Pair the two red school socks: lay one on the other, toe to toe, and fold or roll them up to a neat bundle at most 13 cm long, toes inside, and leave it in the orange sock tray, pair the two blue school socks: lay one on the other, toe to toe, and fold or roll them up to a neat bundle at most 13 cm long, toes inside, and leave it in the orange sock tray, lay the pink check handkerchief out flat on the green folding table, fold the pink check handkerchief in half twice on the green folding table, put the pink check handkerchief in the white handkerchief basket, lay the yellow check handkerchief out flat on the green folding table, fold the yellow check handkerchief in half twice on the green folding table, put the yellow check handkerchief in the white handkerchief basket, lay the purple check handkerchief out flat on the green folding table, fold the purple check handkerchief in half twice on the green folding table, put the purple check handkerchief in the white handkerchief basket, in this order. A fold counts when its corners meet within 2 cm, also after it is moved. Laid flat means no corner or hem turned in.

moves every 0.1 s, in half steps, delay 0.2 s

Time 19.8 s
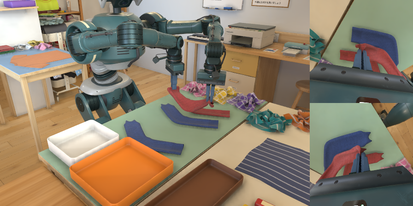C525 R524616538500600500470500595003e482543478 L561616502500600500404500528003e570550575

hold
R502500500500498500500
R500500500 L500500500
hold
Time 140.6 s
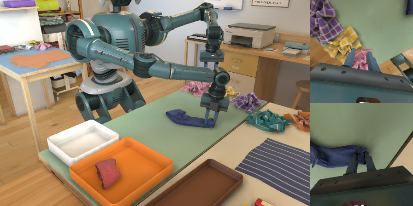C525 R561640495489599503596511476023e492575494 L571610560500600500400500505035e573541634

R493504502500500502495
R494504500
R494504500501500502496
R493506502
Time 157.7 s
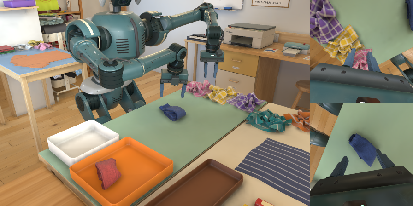C525 R521618520493597521600505507086e466573462 L572610560500600500400500505035e573541634

R506502493510474501500
R506502493510474501503
R505502495510476501500
R505504495510476501503
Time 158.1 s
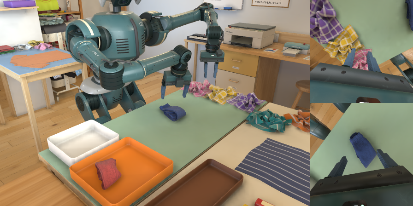C525 R523618518488596527596504528094e466574463 L572610560500600500400500505035e573541634

R505504495508480500500
R503502495506484500500
R503500497504486499500
R502500499504490499500
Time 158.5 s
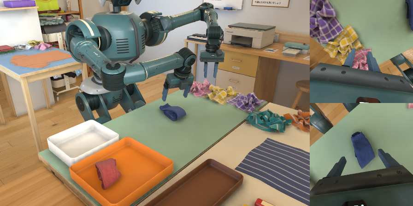C525 R524619517483594531590502544097e467575464 L572610560500600500400500505035e573541634

hold
R500500500500498500500
hold
hold
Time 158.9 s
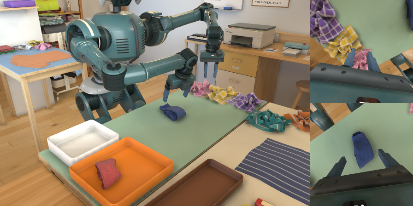C525 R524619517481593532587500549097e468576465 L572610560500600500400500505035e573541634

R503508495
R508514492502498500500
R511522490
R511528490502496500500
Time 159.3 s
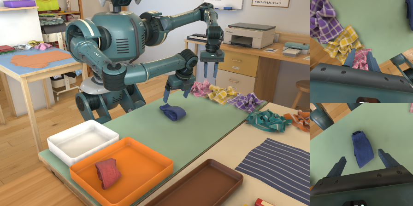C525 R525620516481593532587501550097e468576465 L572610560500600500400500505035e573541634

R510532492502496500500
R508532494501496502500
R505532495501496502500
R502530499502496500500
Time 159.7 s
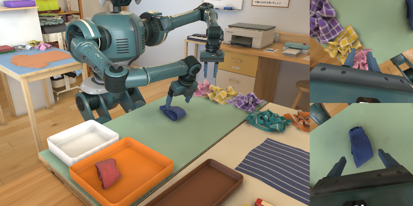C525 R527626514479592533585500552097e469578466 L572610560500600500400500505035e573541634

R500532502
R499532506
R496530507
R493528511
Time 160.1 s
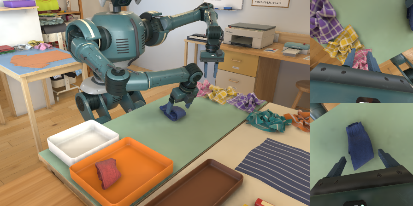C525 R527633514478591534584501554097e470581468 L572610560500600500400500505035e573541634

R493524511
R494518509
hold
R500502502
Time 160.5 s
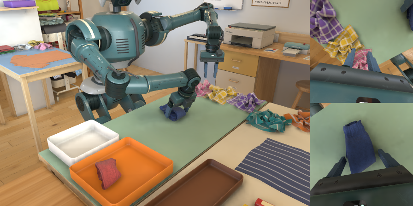C525 R526639516478591534584501554097e469584469 L572610560500600500400500505035e573541634

hold
R500500500500500500494
hold
hold
hold
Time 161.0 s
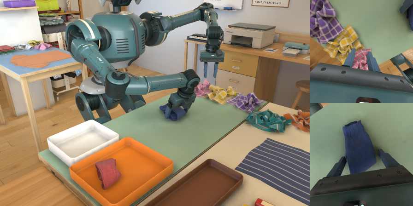C525 R526639517478592534584501554096e469585469 L572610560500600500400500505035e573541634

R500500500500500500493
hold
hold
hold
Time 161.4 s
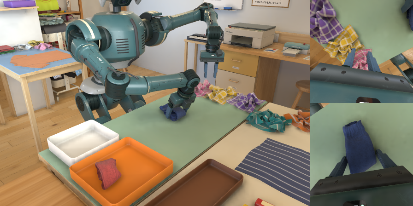C525 R526639517478592534584501554087e469585469 L572610560500600500400500505035e573541634

R500500500500500500493
hold
hold
hold
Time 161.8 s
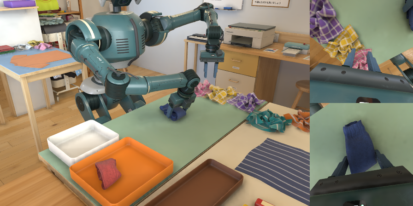C525 R526639517478592534584501554077e469585469 L572610560500600500400500505035e573541634

R500500500500500500492
hold
hold
hold
R500500500500500500493
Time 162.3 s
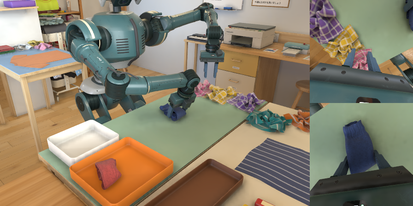C525 R526639517478592534584501554069e469585469 L572610560500600500400500505035e573541634

hold
hold
hold
R500500500500500500493
hold
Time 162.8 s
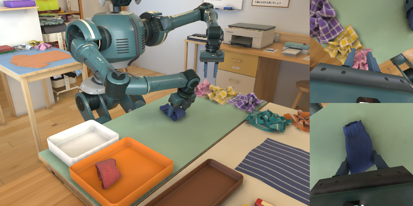C525 R526639517478592534584501554062e469585469 L572610560500600500400500505035e573541634

hold
hold
R500500500500500500493
hold
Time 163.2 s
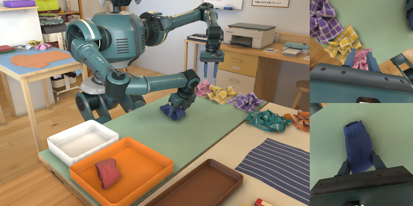C525 R526639517478592534584501554055e469585469 L572610560500600500400500505035e573541634

hold
hold
R500500500500500500493
hold
hold
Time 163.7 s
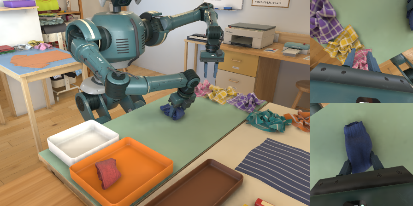C525 R526639517478592534584501554048e469585469 L572610560500600500400500505035e573541634

hold
R500500500500500500493
hold
hold
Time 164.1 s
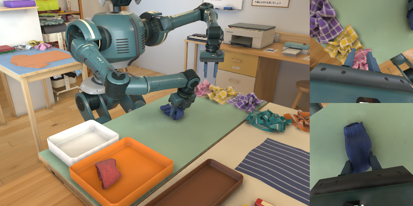C525 R526639517478592534584501554041e469585469 L572610560500600500400500505035e573541634

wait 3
R500492498
R500482498
R501476496
R499472496
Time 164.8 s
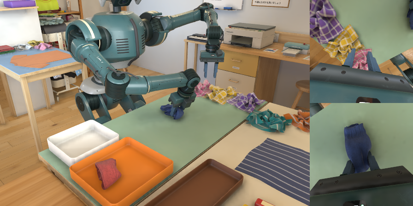C525 R526639517478592534584501554035e469585469 L572610560500600500400500505035e573541634

R498470493
R499468489
R499466487
R498468485498500500500
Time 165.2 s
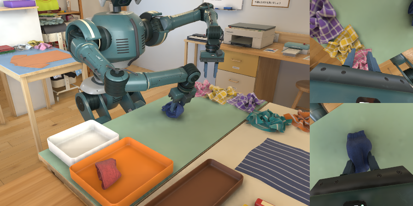C525 R526632515478592533584501554034e469582467 L572610560500600500400500505035e573541634

R497470479495500497500
R495470472491500494500
R491470463491500494500
R489470454489500493500
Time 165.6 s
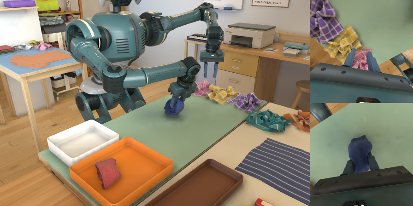C525 R525626512479592532584501554034e467578465 L572610560500600500400500505035e573541634

R489472448489500493500
R488474443489500493500
R486478441489500495500
R486480441489500495500
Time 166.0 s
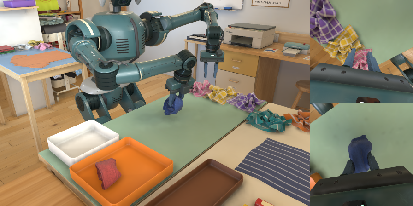C525 R523619501485596524584500554034e462573460 L572610560500600500400500505035e573541634

R486484441489500493500
R486486443489500493500
R485488447487500493500
R485492447487500493500
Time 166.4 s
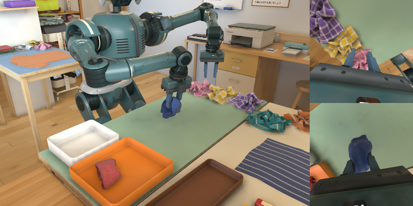C525 R520615488490598516584500554034e455569456 L572610560500600500400500505035e573541634

R485494447486500490500
R485492447486500490500
R483492446485500492500
R483494446485500492500
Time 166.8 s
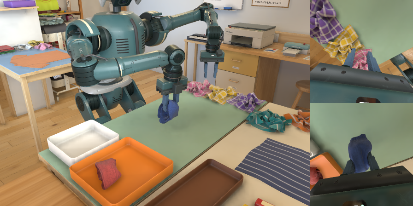C525 R517613478495600507584500554034e448567453 L572610560500600500400500505035e573541634

R481494446485500492500
R481494446486500490500
R481496446486500490500
R481496444485500492500
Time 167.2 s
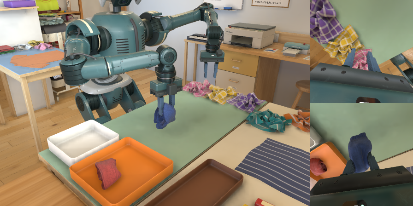C525 R513611464503600495584500554034e439565450 L572610560500600500400500505035e573541634

R481496444485500492500
R483496446485498492500
R481496444486500490500
R481496444486500490500
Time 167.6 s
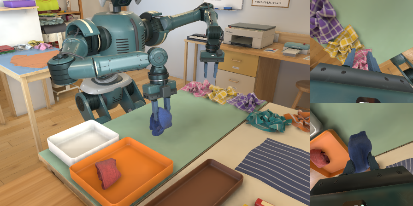C525 R509610454508599486584500554034e430564449 L572610560500600500400500505035e573541634

R481498446486500490500
R481500446485500492500
R481500446485500492500
R483500444485500492500
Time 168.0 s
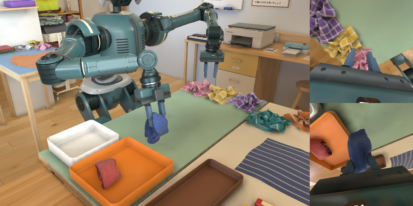C525 R505610442516596476584500554034e422564448 L572610560500600500400500505035e573541634

R482504442486500490500
R481508437488500491500
R481510437487500493500
R482512442487500493500
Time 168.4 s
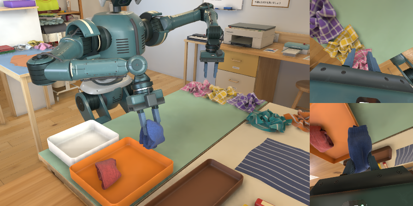C525 R501610428522591465584500554034e414564449 L572610560500600500400500505035e573541634

R485516453487500493500
R488516466489500493500
R493518480491500494500
R497518489493500496500
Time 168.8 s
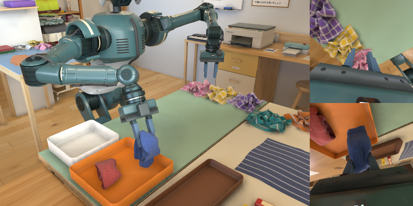C525 R497613416527586457584500554034e408565450 L571610560500600500400500505035e573541634

R500520498497500497500
R500522500499500498500
R500524500498500500500
R500522500498500500500
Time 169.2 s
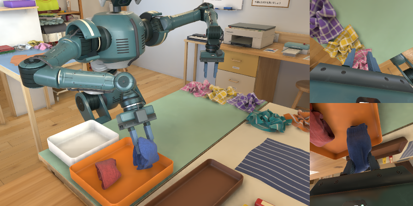C525 R497617414530584454584500554034e406567451 L572610560500600500400500505035e573541634

R500514502
hold
hold
hold
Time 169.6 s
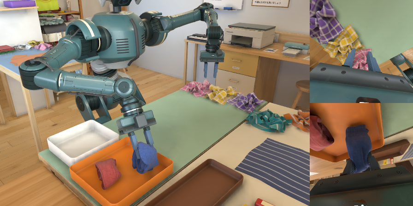C525 R497621414530583453584500554034e406568451 L572610560500600500400500505035e573541634

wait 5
R499506504
R496512507
R494516509502500500500
R491518510503500503500
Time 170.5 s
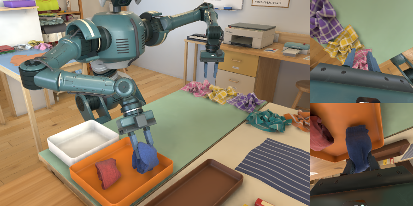C525 R497621414530583453584500554034e406569451 L572610560500600500400500505035e573541634

R491518512507500506500
R492514515511500507500
R492512515515500508500
R490512514514500510500
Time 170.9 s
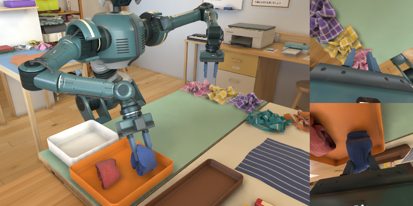C525 R495625416529584454584500554034e405569451 L572610560500600500400500505035e573541634

R491510512514500510500
R493510513516500510500
R494510509516502510500
R492510506514500510500
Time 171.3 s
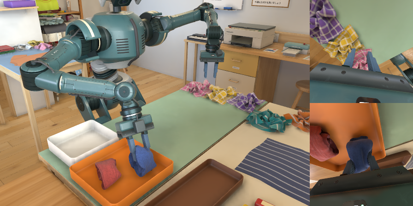C525 R493628420522591464584500554034e407569451 L572610560500600500400500505035e573541634

R494508507514500510500
R494508507516500510500e517496496
R495508505516500510500e517494496
R495506505515500508500
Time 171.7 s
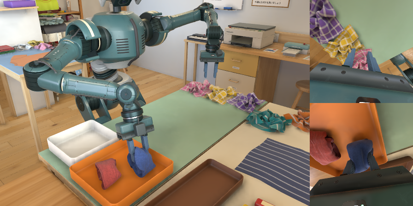C525 R491630421515596475584501554034e410569450 L572610560500600500400500505035e573541634

R495508505514500510500
R497506503514500510500
R497506503516500510500
R497506503516500510500
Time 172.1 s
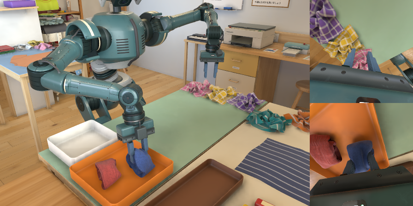C525 R490632423508599486584500554034e413569450 L571610560500600500400500505035e573541634

R497508503514500510500
R497508503514500510500
R497508503514500510500
R498506501515502508500
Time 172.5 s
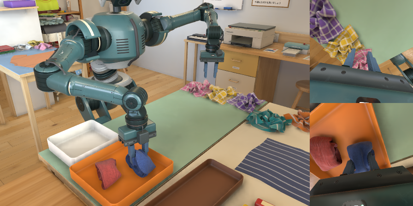C525 R490633423502600497584501554034e418570449 L572610560500600500400500505035e573541634

R498506501515500508500
R498506501512500509500
R500506502511500507500
R500504502509500506500
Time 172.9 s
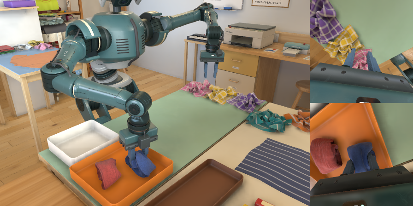C525 R489634424494599509584500554034e424571449 L572610560500600500400500505035e573541634

R498502501507500506500
R500502500505500503500
hold
hold
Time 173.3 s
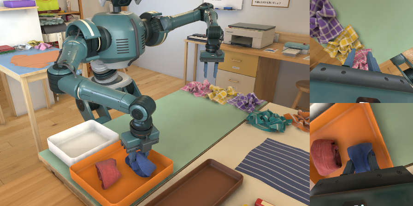C525 R489635424489598516584501554034e428571449 L572610560500600500400500505035e573541634

hold
R500502500500500500510
hold
R500500500
hold
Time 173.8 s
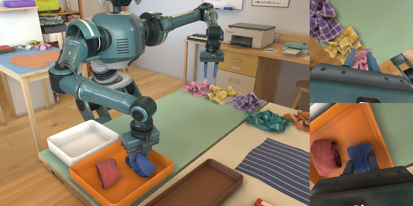C525 R489635424489598517584500554035e429572450 L572610560500600500400500505035e573541634

R500500500500500500510
hold
hold
hold
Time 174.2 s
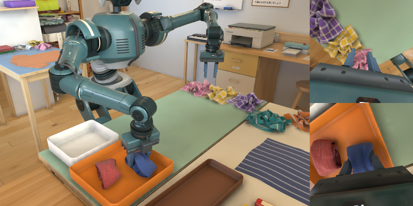C525 R489635424489598517584500554053e429572450 L572610560500600500400500505035e573541634

R500500500500500500510
R500498500
hold
hold
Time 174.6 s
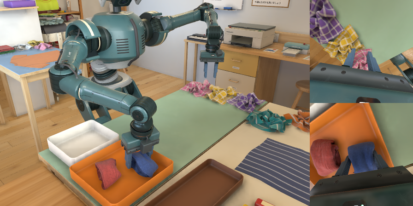C525 R489635424489598517584500554064e429572450 L572610560500600500400500505035e573541634

R500500500500500500510
hold
hold
hold
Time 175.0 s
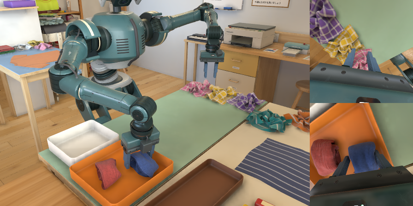C525 R489635424489598517584500554074e429571449 L572610560500600500400500505035e573541634

R500494498
R503484495498500500500
R506472493496500499500
R506462491497500497500
R504456493497500497500
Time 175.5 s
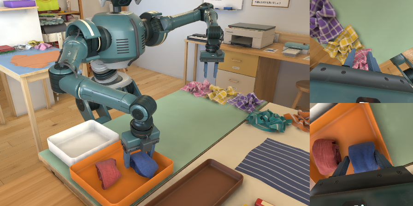C525 R489634424489598517584500554074e429571449 L572610560500600500400500505035e573541634

R503454495495500497500
R502458499495500497500
R500462500495500497500
R497470505493500496503
